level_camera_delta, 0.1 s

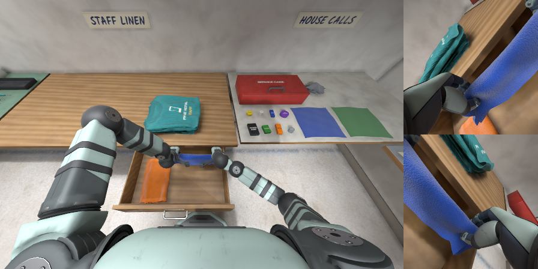R 70 730 345, 0 100 0, -1 0 100, 10, tips 14 30 104, 16 52 105, 3 52 105, -11 48 103. L -139 728 346, 0 100 0, 0 0 -100, 10, tips 14 -31 103, 19 -53 105, 4 -53 105, -11 -51 103. Base. Head 0 55. Camera 1517, 0 82 57, 100 0 0

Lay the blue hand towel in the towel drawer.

R500525501500500500490t502527487i501484494m501492497r500498499 L499526502501500500491t503475488i498516494m501508497r500502499 B500500500 E500499
